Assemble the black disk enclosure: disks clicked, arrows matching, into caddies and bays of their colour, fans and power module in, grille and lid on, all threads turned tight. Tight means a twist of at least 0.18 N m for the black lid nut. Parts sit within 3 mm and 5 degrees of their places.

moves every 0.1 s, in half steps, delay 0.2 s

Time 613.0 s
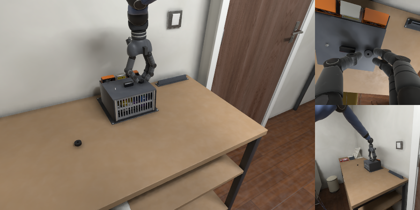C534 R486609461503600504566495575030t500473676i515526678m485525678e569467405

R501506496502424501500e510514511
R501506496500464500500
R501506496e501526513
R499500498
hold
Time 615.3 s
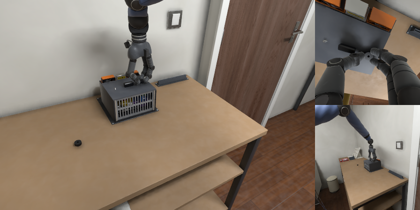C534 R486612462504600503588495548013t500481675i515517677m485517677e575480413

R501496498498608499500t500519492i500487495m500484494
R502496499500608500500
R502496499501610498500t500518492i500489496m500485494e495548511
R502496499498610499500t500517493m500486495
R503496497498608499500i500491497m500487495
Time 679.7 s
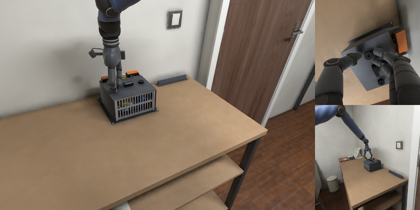C534 R460612446500600506496494600030t500473676i515526678m485525678e550470394

Rt500504500i500496500m500496500
hold
Rt500504500m500496500
Rt500504500i500496500m500496500
Rt500504500i500496500m500496500
hold
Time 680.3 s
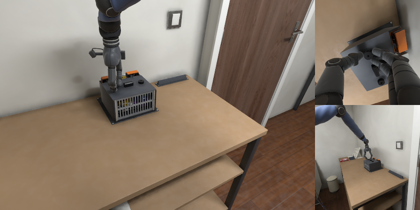C534 R460612446500600506496494600020t500478676i515521678m485520678e550470394

Rt500504498m500498499
Rt500512495i500493497m500492497
R499498498500508500500t500519491i500487494m500486494
R499496498500532500500t500518492
R499496498500560500500t500519492i500487495m500485494e503540521
R498496499500586500500t500521491i500486495m500484494
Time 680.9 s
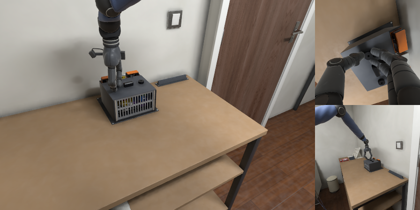C534 R460612446500600505501495600014t500481675i515517676m485518677e550471395

R498496499500604500500
R498496499501610498500t500520491
R498496499501610498500t500519492i500488496m500485495
R500496500500610500500i500489496m500486495
R502496501500610500500t500518493
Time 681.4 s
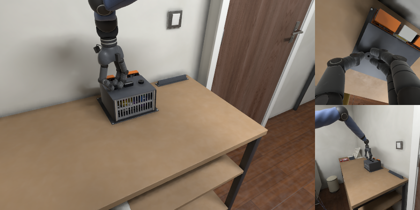C534 R459612446505600503581494558013t500482675i515516676m485518677e551482401

R502496501500610500500t500517493i500490496m500487495
R502496499500608500500t500516494i500491497m500488496
R502496499498610499500t500515494i500493497m500490496
R502496499498608499500t500514494
R502498499499606498500t500513495i500494498m500491497
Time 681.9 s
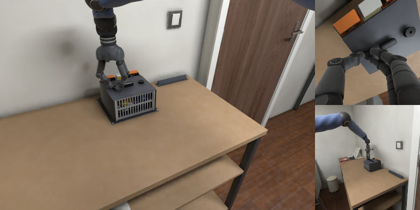C534 R459612447505600498593495463014t500481676i515516677m485517677e554495406

R503496497501606498500i500495498m500492497
R503496497500604500500t500512495
R503496497500604500500
R503496497498602499500e513532512
R502496494498600499500
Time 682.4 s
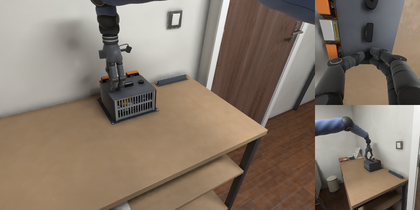C534 R460612447501600494522494403014t500481676i515517677m485518678e559505411

R502496494500598500500
R502496494500596500500t500512495i500494498m500490496
R502496494500596500500t500513495
R500496494500596500500i500493498m500489496
R500496494500594500500e514526508
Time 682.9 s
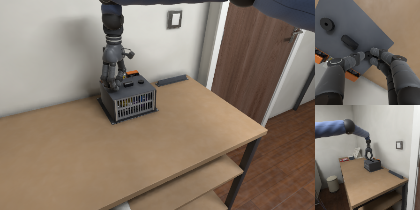C534 R460612447497600495445494417014t500481676i515517677m485518678e565511416

R500496494499594502500
R499496496499596502500
R499496496500596500500e501522502
R499496496498596499500e496510499
R497496495500594500500t500512496i500494498m500491497e489498495
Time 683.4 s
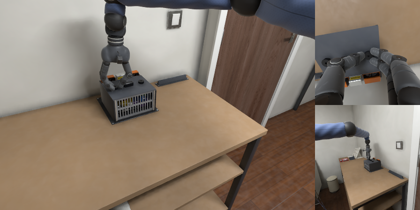C534 R461612447494600500400494497014t500481676i515517677m485518677e570517418

R497496495500594500500e491502495
R497496497500596500500t500511496e489500495
R497496497500596500500i500495498m500492497e484492491
R497496497500596500500t500510496i500496499m500493498e482492491
R499496498500596500500i500497499e480492490
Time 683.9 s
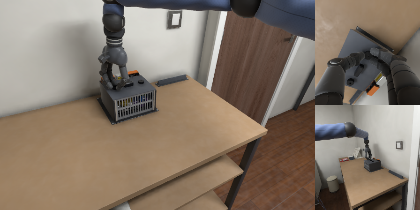C534 R460612446496600504427494568014t500481676i515517677m485517677e568516417

R498498499500594500500t500509497e474484487
R498498499500568500500t500509497i500497499m500494498
Rt500508497
R500496500500508500500i500498499
Rt500508497m500495498
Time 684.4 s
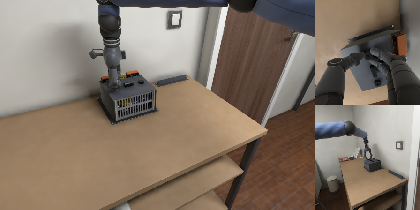C534 R460612446499600505491495599015t500480676i515517677m485518678e565514415

hold
Rt500507497
R501494498t500503499i500499500m500498499e493494496
R501492498502498501500t500499500i500501500m500501500e493486496
R501488498502488501500t500498500i500502500m500502500e495472495
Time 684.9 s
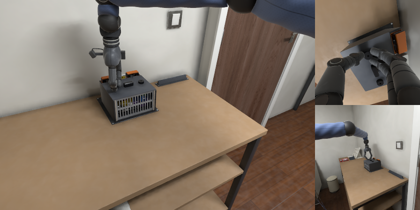C534 R460612446499600505492495600015t500480676i515517677m485518678e565513415

R501484498500476500500t500498500i500503500m500503500e495484497
R503484497500448500500t500497500i500504500m500504500
R503490497500418500500t500496500i500506500m500506500
R502494499502402501500
R502494501502398501500t500498500i500504501e502478499
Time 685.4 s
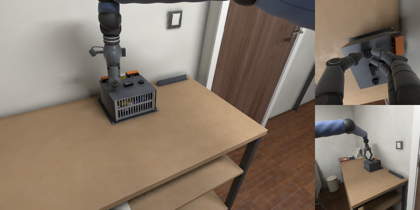C534 R460609446497600505457494590024t500475677i515521677m485522678e567507416

R501496498501396498500
R501494498501396498500
R501496498500398500500
R502498501499398502500e492474492
R500498500500396500500
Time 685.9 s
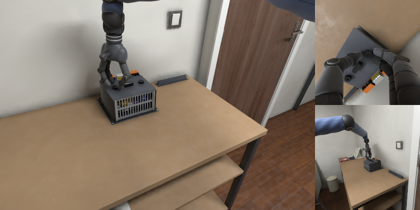C534 R460609446495600502404495528029t500474677i515525678m485525678e568501415

R498496499502396501500
R498498499502396501500
R498500499500396500500
R499500498500396500500e460474473
R499504498502394501500
